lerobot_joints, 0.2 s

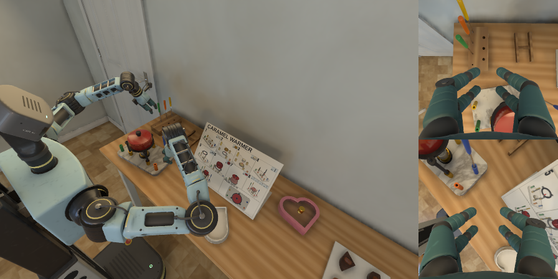R joints 82 55 -66 121 90 -88 102, 443 -139 201, 21 25 -94, 79 -61 1, 38, tips 19 -27 131, 19 27 131, -19 27 131, -19 -27 131. L joints 87 44 -68 91 -109 91 -49, 600 215 237, 43 -1 -90, -5 -100 -1, 26, tips 19 21 132, 19 -21 131, -19 -22 131, -19 22 131. Torso joints 704. Base. Camera 49 -607 874, 59 43 -68, 61 -79 4
{"right_j1.pos": 82.0, "right_j2.pos": 55.4, "right_j3.pos": -66.3, "right_j4.pos": 121.0, "right_j5.pos": 89.9, "right_j6.pos": -88.3, "right_j7.pos": 102.4, "right_grip.pos": 34, "right_thumb_x.pos": 18.5, "right_thumb_y.pos": -27.1, "right_thumb_z.pos": 130.8, "right_index_x.pos": 18.6, "right_index_y.pos": 27.3, "right_index_z.pos": 130.8, "right_middle_x.pos": -18.6, "right_middle_y.pos": 27.0, "right_middle_z.pos": 131.0, "right_ring_x.pos": -18.6, "right_ring_y.pos": -27.1, "right_ring_z.pos": 130.7, "left_j1.pos": 87.4, "left_j2.pos": 43.8, "left_j3.pos": -68.0, "left_j4.pos": 91.4, "left_j5.pos": -109.4, "left_j6.pos": 91.5, "left_j7.pos": -49.2, "left_grip.pos": 23, "left_thumb_x.pos": 19.0, "left_thumb_y.pos": 21.1, "left_thumb_z.pos": 131.5, "left_index_x.pos": 18.6, "left_index_y.pos": -21.2, "left_index_z.pos": 131.2, "left_middle_x.pos": -18.6, "left_middle_y.pos": -21.6, "left_middle_z.pos": 131.3, "left_ring_x.pos": -18.6, "left_ring_y.pos": 21.7, "left_ring_z.pos": 130.9, "t1.pos": 704.2, "forward.pos": 0.0, "left.pos": 0.0, "turn_left.pos": 0.0}

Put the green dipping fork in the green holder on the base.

{"right_j1.pos": 82.0, "right_j2.pos": 55.4, "right_j3.pos": -66.3, "right_j4.pos": 121.0, "right_j5.pos": 89.9, "right_j6.pos": -88.4, "right_j7.pos": 102.4, "right_grip.pos": 34, "right_thumb_x.pos": 18.5, "right_thumb_y.pos": -26.8, "right_thumb_z.pos": 130.6, "right_index_x.pos": 18.6, "right_index_y.pos": 27.3, "right_index_z.pos": 130.9, "right_middle_x.pos": -18.6, "right_middle_y.pos": 26.9, "right_middle_z.pos": 131.1, "right_ring_x.pos": -18.6, "right_ring_y.pos": -27.3, "right_ring_z.pos": 130.4, "left_j1.pos": 87.2, "left_j2.pos": 40.1, "left_j3.pos": -69.0, "left_j4.pos": 74.4, "left_j5.pos": -111.0, "left_j6.pos": 85.8, "left_j7.pos": -60.2, "left_grip.pos": 24, "left_thumb_x.pos": 19.1, "left_thumb_y.pos": 21.0, "left_thumb_z.pos": 131.5, "left_index_x.pos": 18.6, "left_index_y.pos": -21.1, "left_index_z.pos": 131.2, "left_middle_x.pos": -18.6, "left_middle_y.pos": -21.3, "left_middle_z.pos": 131.2, "left_ring_x.pos": -18.6, "left_ring_y.pos": 21.2, "left_ring_z.pos": 131.2, "t1.pos": 704.2, "forward.pos": 0.1, "left.pos": -0.3, "turn_left.pos": 0.0}
